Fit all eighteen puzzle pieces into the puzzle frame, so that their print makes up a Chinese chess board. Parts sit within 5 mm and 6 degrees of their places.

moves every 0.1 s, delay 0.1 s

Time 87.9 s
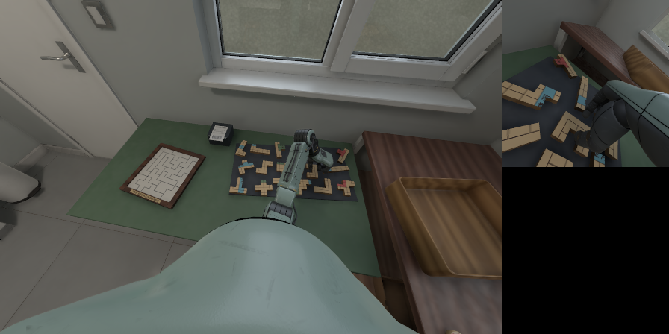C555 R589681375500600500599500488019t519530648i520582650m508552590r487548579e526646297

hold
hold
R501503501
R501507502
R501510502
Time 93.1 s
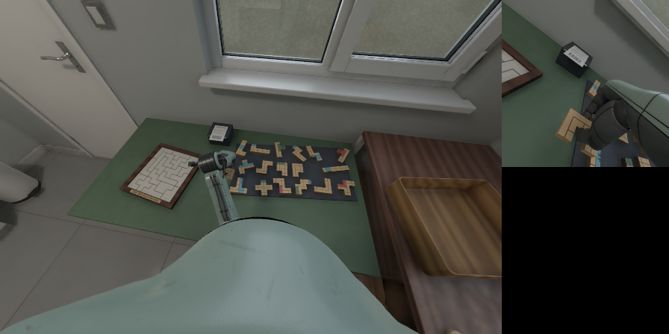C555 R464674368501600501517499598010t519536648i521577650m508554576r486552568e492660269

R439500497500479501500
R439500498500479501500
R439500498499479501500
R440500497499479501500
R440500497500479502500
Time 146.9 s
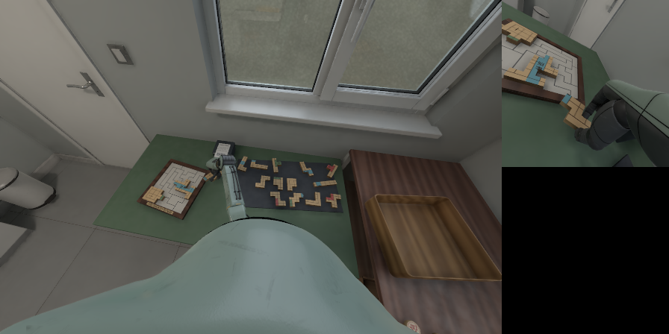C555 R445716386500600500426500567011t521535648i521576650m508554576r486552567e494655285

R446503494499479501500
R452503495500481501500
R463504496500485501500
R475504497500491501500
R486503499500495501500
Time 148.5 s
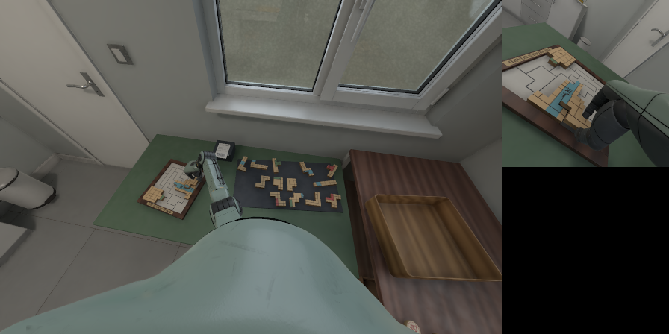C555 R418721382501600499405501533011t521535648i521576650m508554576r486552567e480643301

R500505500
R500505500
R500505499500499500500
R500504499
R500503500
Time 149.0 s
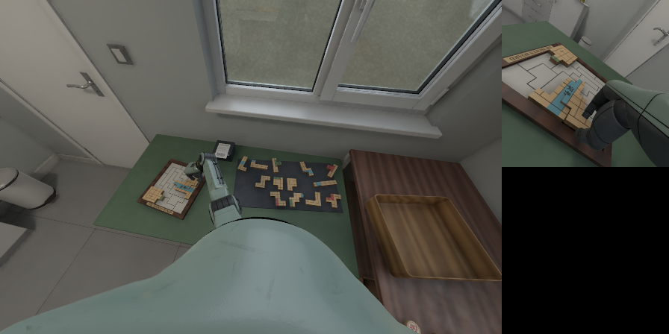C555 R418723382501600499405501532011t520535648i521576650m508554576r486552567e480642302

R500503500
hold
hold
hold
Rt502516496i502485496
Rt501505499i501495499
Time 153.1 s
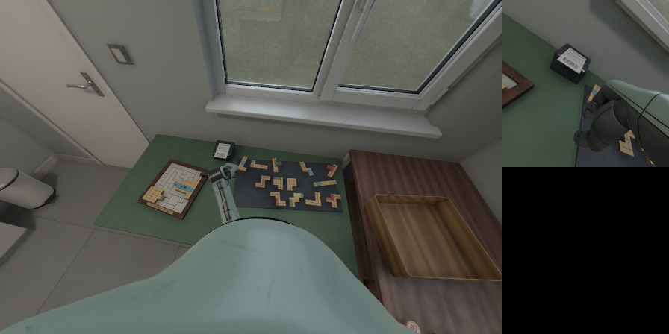C555 R471714379498600500536500593018t520530649i520583650m508552590r487548579e495661268

R535501499499530499500
R534500499499530499500
R534500498499530498500
R534501498499530498500
R534501499499529499500
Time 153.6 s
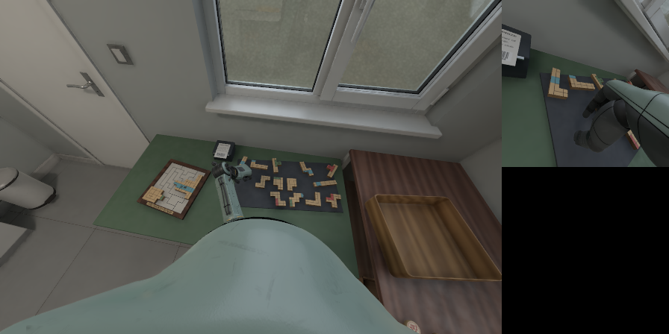C555 R492715378499600501584500554018t520530649i520583650m508552590r487548579e494659275

R535502499499529499500
R534502498499530499500
R533503498499529499500
R530504499499526499500
R526504499499522500500
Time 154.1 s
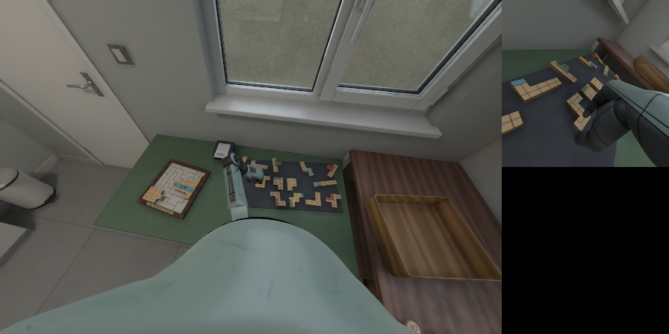C555 R509716377500600501600500508018t520530649i520583650m508552590r487548579e495655284

R519503499499516500500
R511503499499510499500
R504502500500505499500
R501501500500502500500
hold
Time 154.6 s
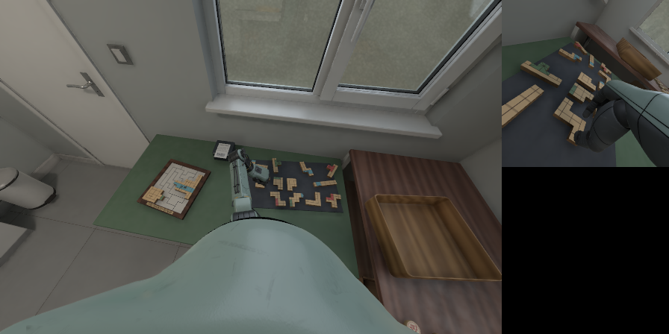C555 R516718377500600500599500485018t520530649i520583650m508552590r487548579e497651292

hold
hold
R500502500t499496500i499504500
R500504500t499492500i499507500
R500504500t500489500i500510500
R500504500t500489500i500511500
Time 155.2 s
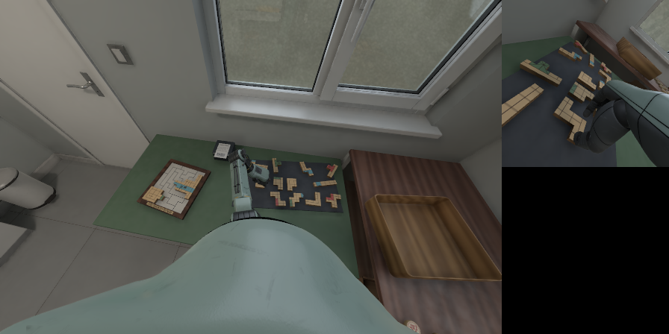C555 R516718377500600500599500485024t519527649i520586650m508552590r487548579e497651292

R500505500
R500504500
R500504501t500498500
R501504500
R501504500
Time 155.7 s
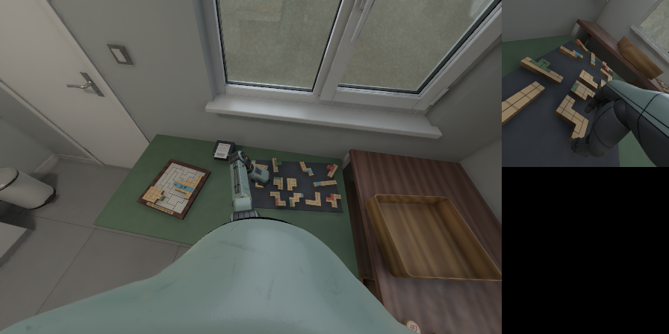C555 R516721377500600500599500485040t519516649i520597650m508552590r487548579e497651293

R500505500
R500508500
R500510500
R500509500
R500505500
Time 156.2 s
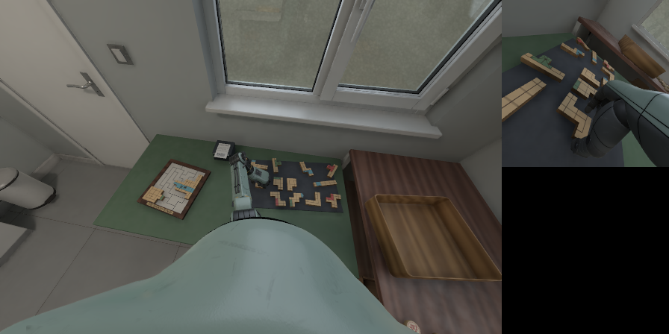C555 R517725377500600500599500485040t519515649i520597650m508552590r487548579e497651293

R500502500
hold
R500500500
hold
Rt500502500i500498500
Rt500505500i500495500
Rt500505500
Rt500505500i500495500
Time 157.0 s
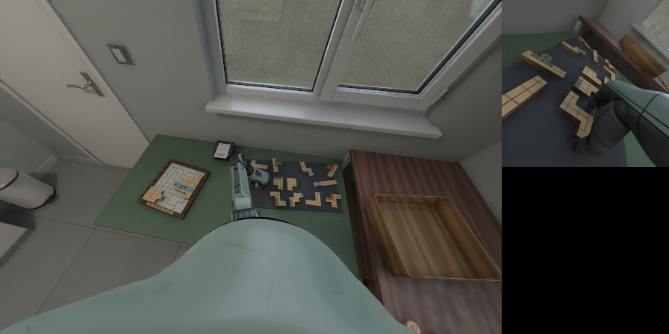C555 R517726377500600500599500485036t519518649i520594650m508552590r487548579e497650294

Rt500499500i499500500
Rt501507499i501492499m500500498r500501499
Rt501516498i502484498m500499496r500500497
Rt502522496i503478496r500500496
Rm500500496
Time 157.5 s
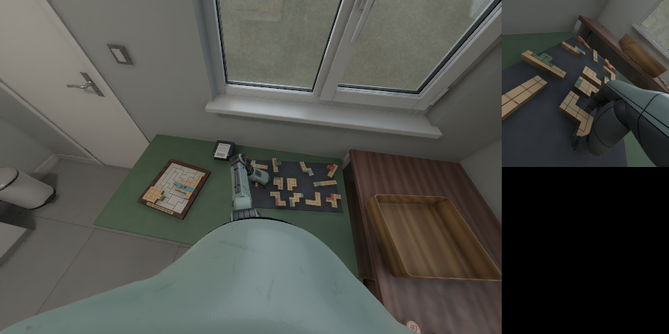C555 R517726377500600500599500485033t520520649i520591650m508552588r487549578e497650294

Rt501523496i502478496m500500496r500500497
Rm500500496r500500497
Rm500500496r500500497
Rm500500496r500501497
R500499500m500500496r500501497
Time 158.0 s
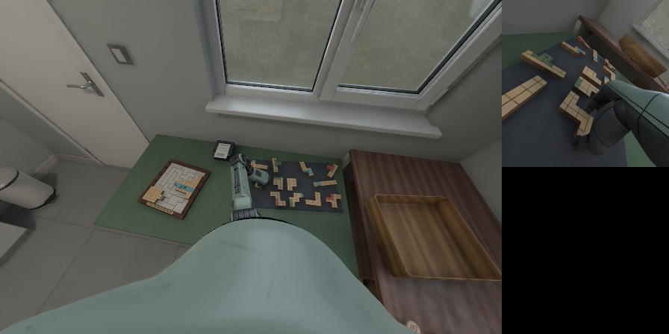C555 R517726377500600500599500485031t519521649i519590650m508552582r487548573e497650294

R500496500
R500491500m500501498r500501497
R500484500
R499476500500499500500
R496469500500497500500m500502498r500502499
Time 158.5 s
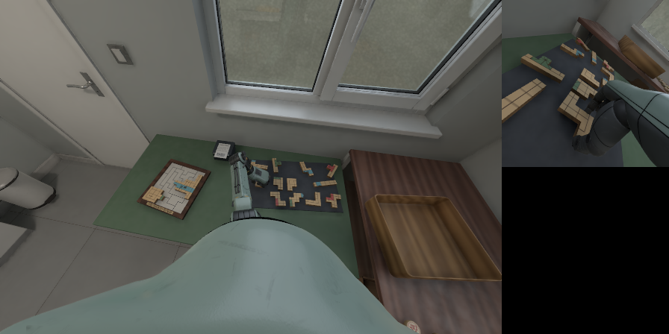C555 R517722377500600500599500485032t519521649i519590650m508553577r487550569e497651293

R493464501500493500500
R486459503500487500500
R478456505500482500500
R472455506499476500500
R467456506499472500500
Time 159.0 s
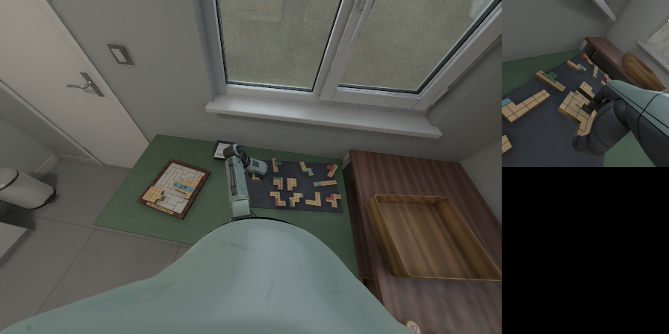C555 R509699378500600501600500509033t519521649i519590650m508554575r487552568e495654287

R466459507500471500500
R466464507500471500500
R465470507500470500500
R466476507500470500500
R466485507501470500500
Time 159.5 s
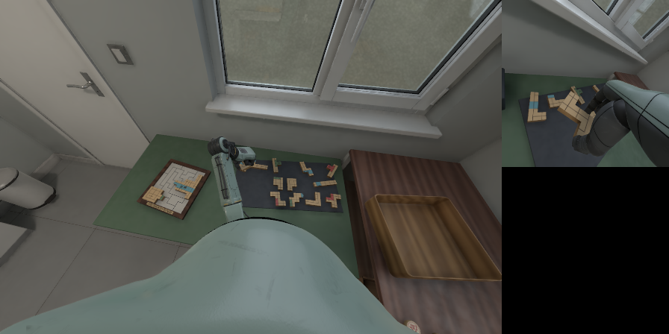C555 R492680382500600500583500556033t519521649i519590650m508554575r487552568e492655284

R466492507501471501500
R466497507500471501500
R466499508500471501500
R466500507500471501500
R466500507500470501500
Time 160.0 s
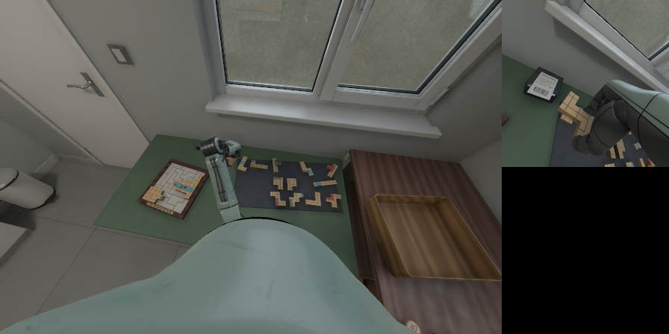C555 R471676386501600500535500594033t519521649i519590650m508554575r487552568e490655283

R466500507501470501500
R466500507501471502500
R466501507500471502500
R466501508500470501500
R466500508500470501500
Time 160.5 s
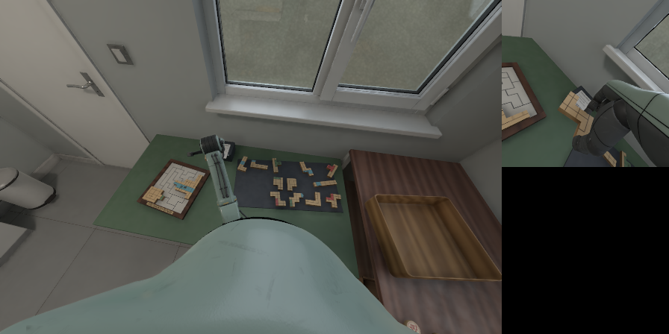C555 R454676389500600500484500599033t519521649i519590650m508554575r487552568e489654286

R466500507500471502500
R466501507500471502500
R466502507499471501500
R466502508499471501500
R467503508500471501500
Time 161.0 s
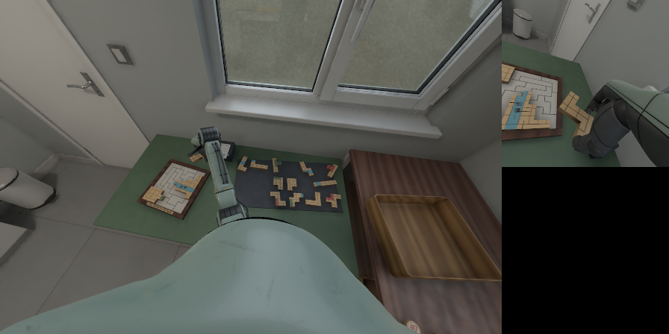C555 R435676393500600500434500575033t519521649i519590650m508554575r487552568e485647297

R470504506500474502500t500523496i504478496
R474504505499478502500
R482504503499484501500
R489503502500490501500
R495502501
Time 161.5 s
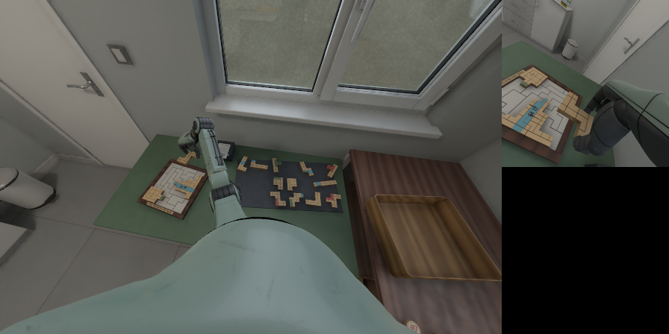C555 R420678396500600499408500538033t517521649i520591650m508554575r487552568e480635310

R499501501500499500500
Rt503522496
hold
hold
R501501500
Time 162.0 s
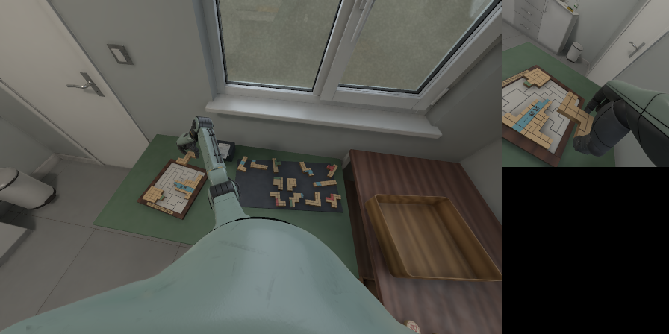C555 R419679397499600500406500534033t518521649i521591650m508554575r487552568e479634311

R501506499e501506500
R500512499e500513500
R500518500e500519500
R500522501t504523496e500521500
R500525500e500522500
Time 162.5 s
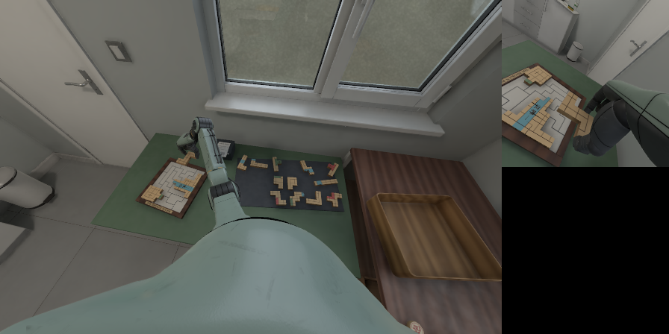C555 R419679397499600499406500534033t518521649i521591650m508554575r487552568e479634311

R500524500e500522499
R500523500e500522500
R500521500e500522500
R500520500e500522500
R500522500e500522500
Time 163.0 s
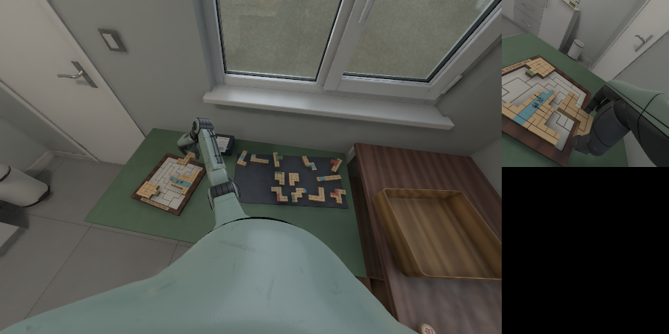C555 R419680397499600499406500534033t520521649i521591650m508554575r487552568e479634311

R500521500e500522500
R500521500e500522500
R500522500e500522500
R500522500e501522499
R500521500e501521500
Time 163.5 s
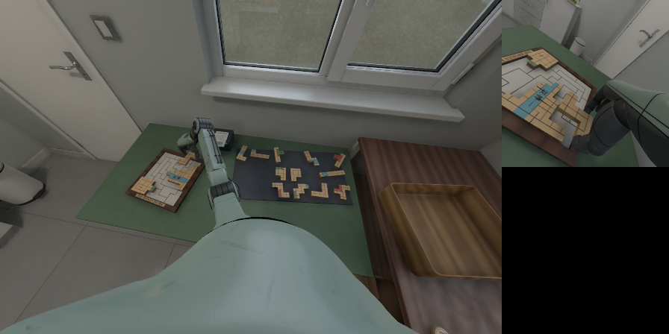C555 R419680397499600499406500534033t520521649i521591650m508554575r487552568e479634311

R500519500e500521500
R501515499e500521500
R501509500e500515500
R500503500
hold
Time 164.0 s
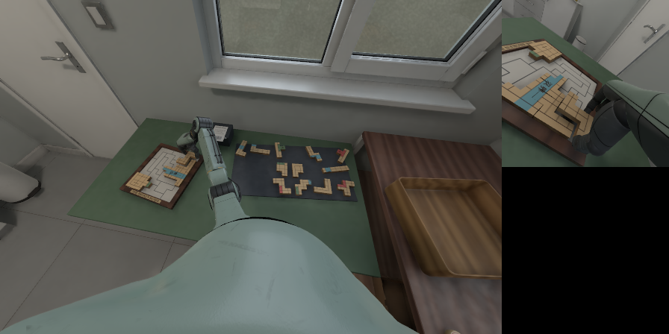C555 R419679396499600499406500534033t520521649i521591650m508554575r487552568e479634311

hold
hold
R500504500
R500507500499501500500
R500507500
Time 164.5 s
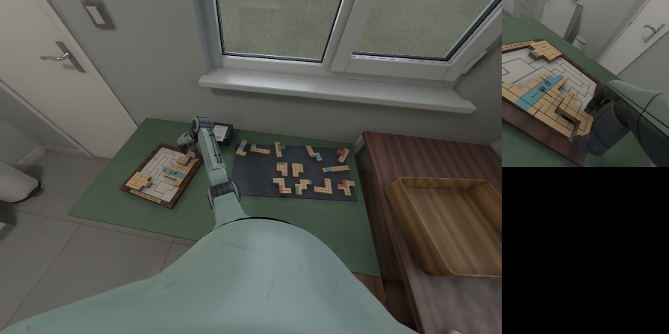C555 R419680396499600499406500535033t520521649i521591650m508554575r487552568e479634311

R500505500500500500500
R501505500
R501505499
R500505499
R500504499
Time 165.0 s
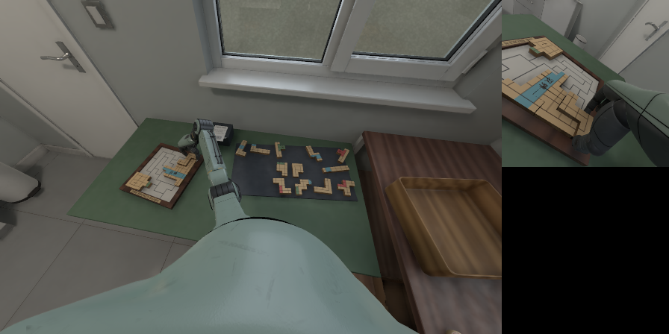C555 R419682396499600499406500535033t520521649i521591650m508554575r487552568e479634311

R500503500
R500502500
R500501500
hold
hold
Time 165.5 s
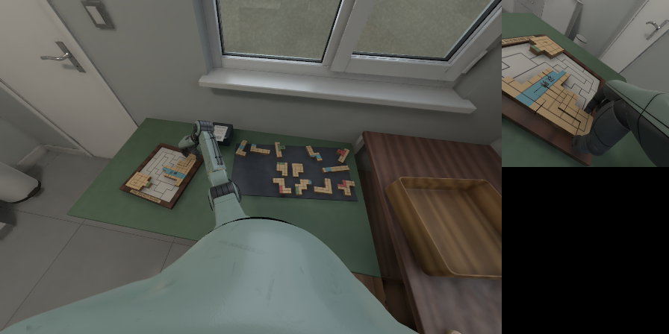C555 R419684396499600499406500535033t520521649i521591650m508554575r487552568e479634311

Rt503517497i501483497
Rt501506499i500494499
Rt499500500i500501500
Rt499500500
Rt500499500i501501500
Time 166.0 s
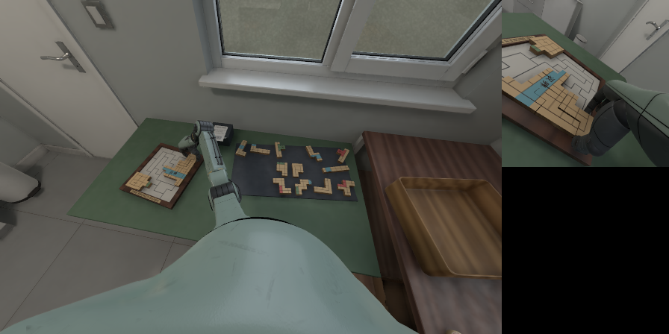C555 R419684396499600499406500535035t520519649i520592650m508554575r487552568e479634311

Rt500499500
Rt500497500i500502500
Rt500495500i500505500m500499504r500499503
Rt500496500i499504500m500499507r500499506
Rt500498500i499502500m500500507r500499506
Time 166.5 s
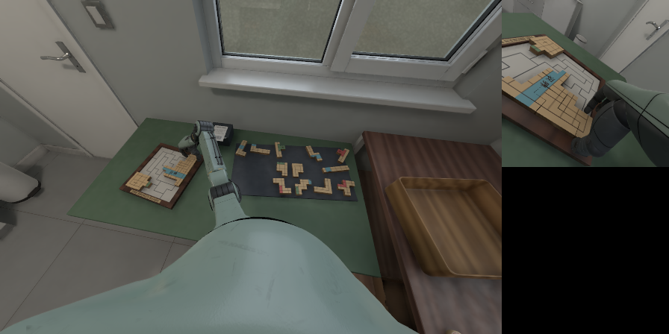C555 R419684396499600499406500535041t519515649i521596650m508554577r487551569e479634311

Rm500500507r500499506
Rt500501500m500500506r500498505
Rm500499506r500498505
hold
hold
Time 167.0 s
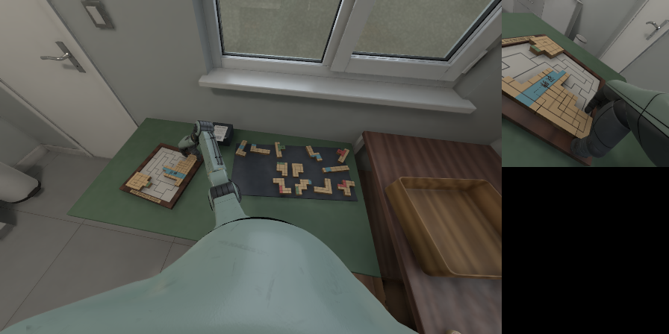C555 R419684396499600499406500535041t520515649i520597650m508553588r487549578e479634311

R500496500r500500501
R500491500
R501485500
R501482499
R505485499500502500500
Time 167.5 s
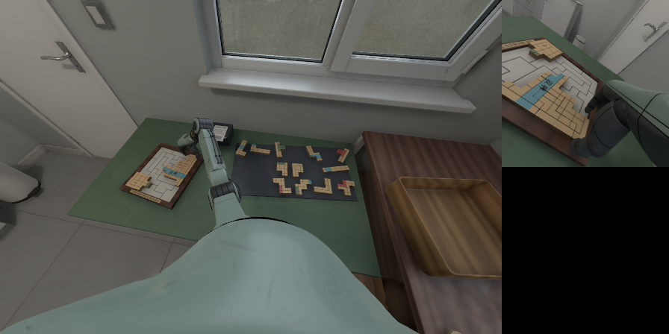C555 R419679396499600499406500535041t520515649i520597650m508553589r487548580e479634311

R511489499500506500500
R521495497500512500500
R531498496500517500500
R541501494500523500500
R548500494500527500500
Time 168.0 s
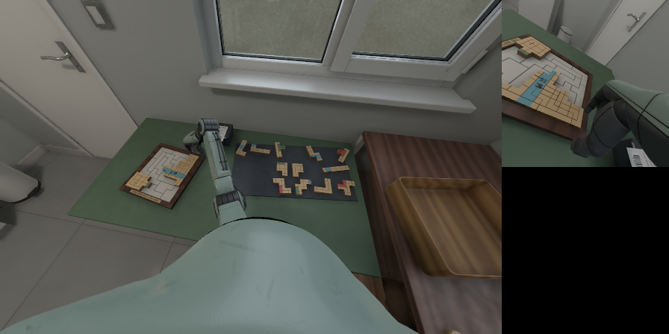C555 R430675395499600500416499554041t520515649i520597650m508553589r487548580e483640306

R551501493499528499500
R552500493499528499500
R552501493500529499500
R552501493500529499500
R552501493500529499500
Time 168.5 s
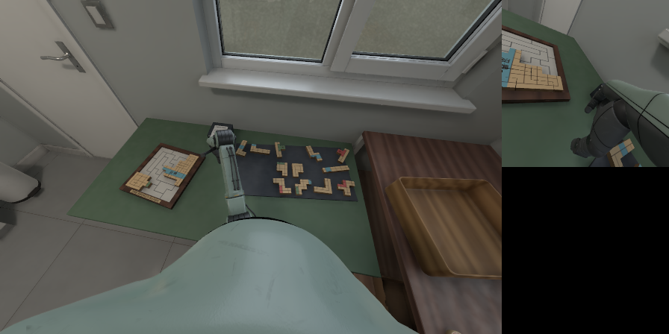C555 R458675391498600500456499590041t520515649i520597650m508553589r487548580e493652290

R552501493499529499500
R552501493499529499500
R551500494500529499500
R551500494499529498500
R552500493499529498500
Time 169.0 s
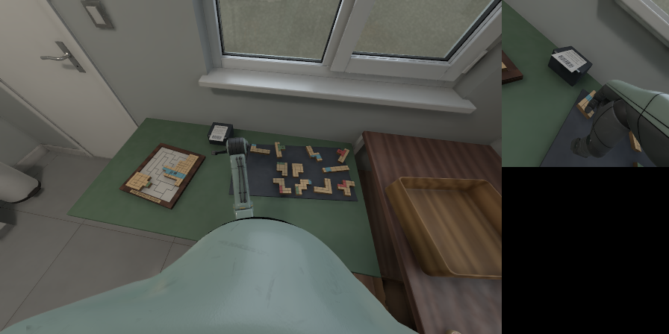C555 R487675387498600501510499599041t519515649i520597650m508553589r487548580e499657281

R552501493499529499500
R552501494500529499500
R552500494500529499500
R552500494499529499500
R552501494499529499500
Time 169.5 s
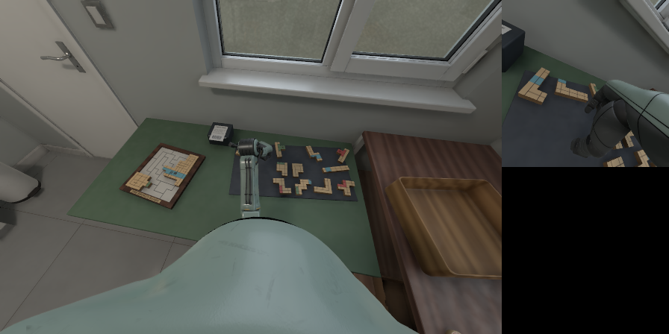C555 R516675383498600501561500579041t519515649i520597650m508553589r487548580e503657279

R552501494499529498500
R552501493499529499500
R552502494499529499500
R552504494499529499500
R550506494499528499500
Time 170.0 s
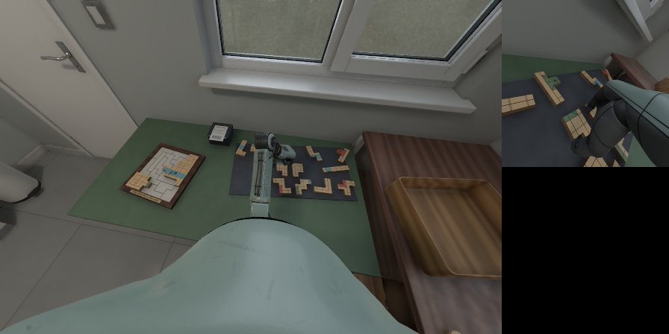C555 R544676380499600501594501535041t519515649i520597650m508553589r487548580e508655286

R546507494499525499500
R539507495499522499500
R528506497499516499500
R517506499499510499500
R508505499
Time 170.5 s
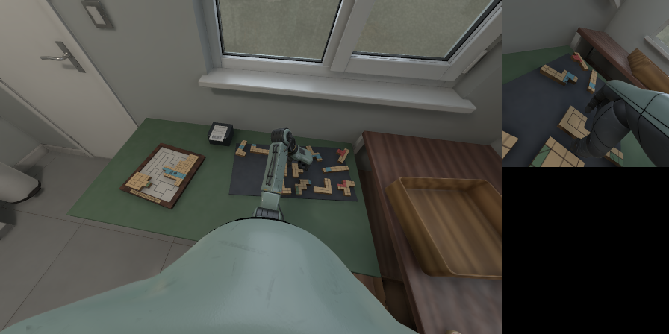C555 R565680377500600500600500496041t520515649i520597650m508553589r487548580e515650294

R502503500500501500500
R500501500
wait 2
R500503500
R500507500
R500510500
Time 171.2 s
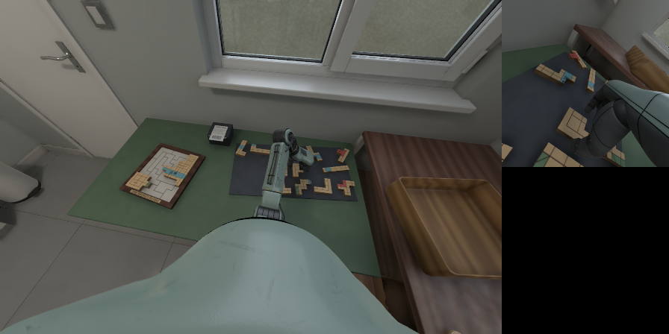C555 R566681377500600500600500493041t520515649i520597650m508553589r487548580e516649295

R500511500
R500509500
R500506500
hold
hold
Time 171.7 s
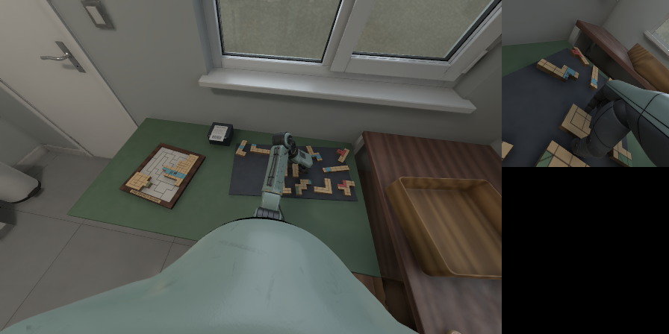C555 R566686377500600500600500493041t520515649i520597650m508553589r487548580e516650294

R500500500
hold
Rt500502500i500498500
Rt500505500i500495500
hold
Rt500504500i500495500
Rt500504500i500495500
Rt501507499i501493499m500500499r500500499
Rt501515498i502485498m500500496r500500496
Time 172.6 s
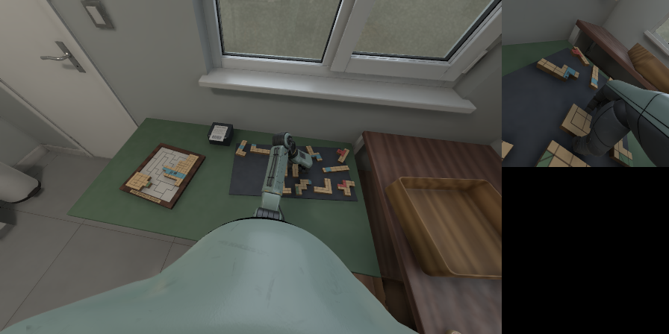C555 R566686377500600500600500493034t520519649i520592650m508553589r487548580e516650294

Rt502522496i503478496
Rt501521496m500500496r500500496
Rt501523495i502477495m500500496r500500497
Rt501523496m500500496r500500497
Rm500500496r500500497
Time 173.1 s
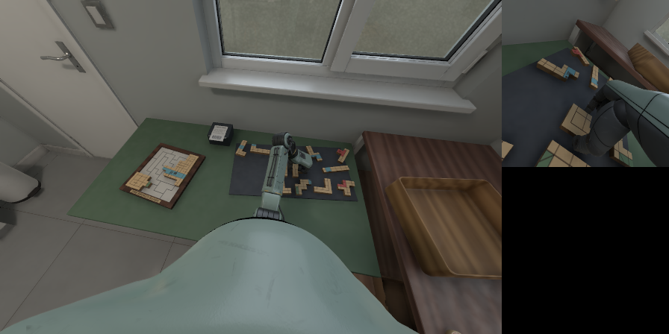C555 R566686377500600500600500493032t520521648i519591650m508553583r487549574e516650294

Rm500500496r500501497
R500499500
R500494500m500500497r500501497
R500488500
R499482500m500501498r500501497
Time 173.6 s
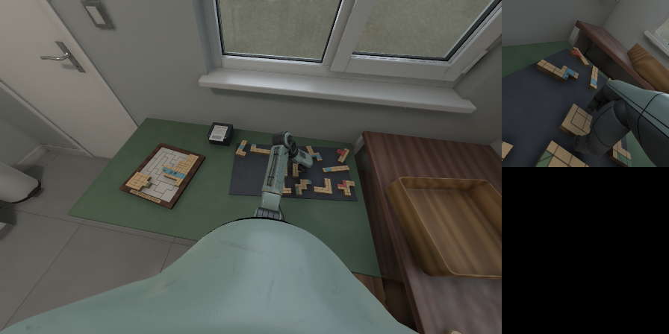C555 R566685377500600500600500493032t520521649i519591650m508553578r487550570e516650294

R498478499500499500500
R492480498500496500500
R484486497500492500500
R471493495500486500500
R459498492500480500500
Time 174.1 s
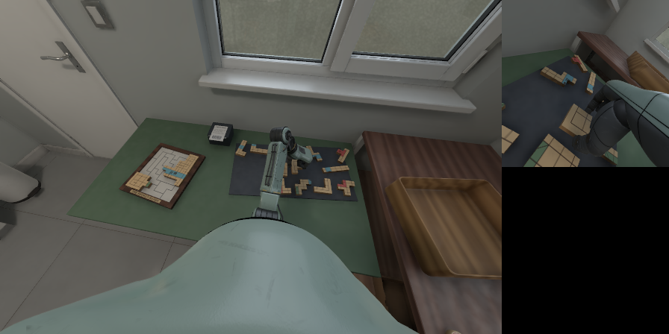C555 R561675376500600500600500503032t520521649i519591650m508554576r487551568e515650294

R450500489500476500500
R445500488500473500500
R443500488500472500500
R443501489500472501500
R443501489499472501500
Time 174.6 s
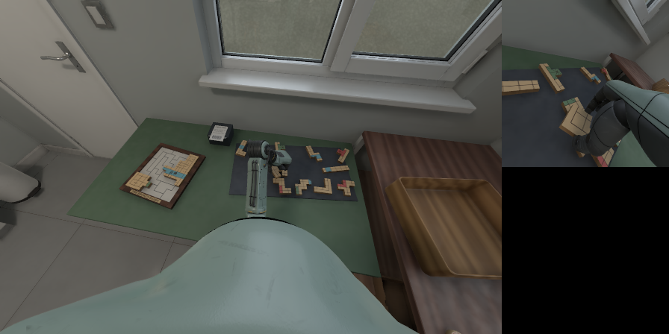C555 R529675369501600500584499554032t520521649i519591650m508554576r487551568e504659274

R443500488500472501500
R442500488500471501500
R442501489500471501500
R442501489500472501500
R443500489500472501500
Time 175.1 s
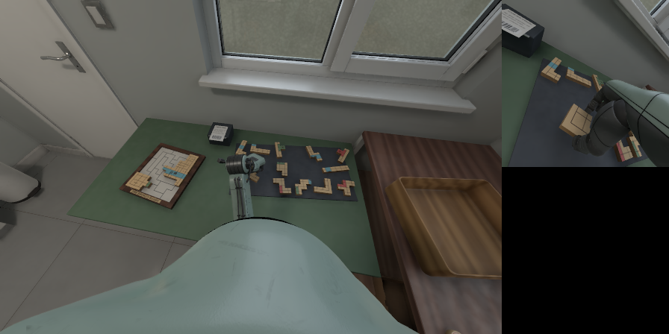C555 R501675364501600501549499587032t520521649i519591650m508554576r487551568e501662263

R442500488499471501500
R442500488499471501500
R442501489500472502500
R442501489500472502500
R442500489499472501500
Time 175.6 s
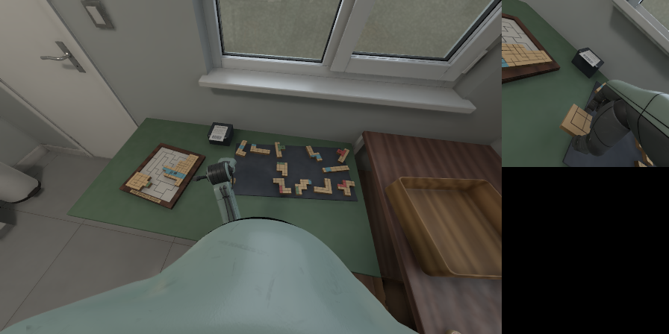C555 R466675356501600501492499600032t520521649i519591650m508554576r487551568e498663257

R442500489499472501500
R442500489500471502500
R442500489500471502500
R442500489499471502500
R442502489499472501500
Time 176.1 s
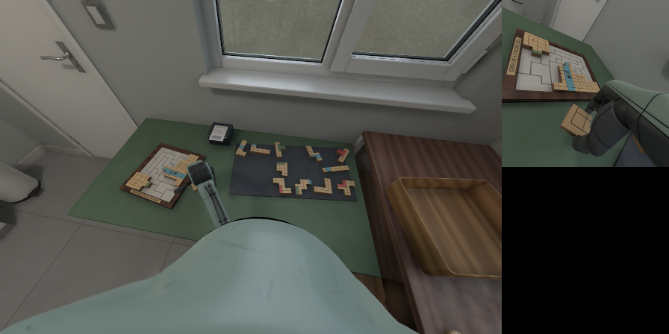C555 R437675350501600501446500584032t520521649i519591650m508554576r487551568e494662261

R442503490500472501500t500523496r500501500
R443503490500472502500
R449503490499475502500
R456504492499479501500
R468504495500485501500
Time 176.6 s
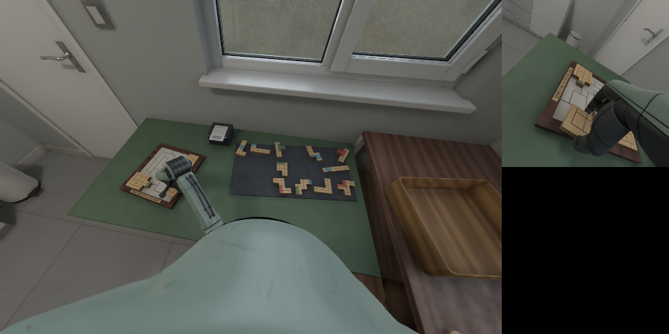C555 R407677344500600500412500547032t518521649i519591650m508554576r487551567e484658271

R480504497500491501500
R491503498499495501500
R497501500
R500500501500500501500
hold
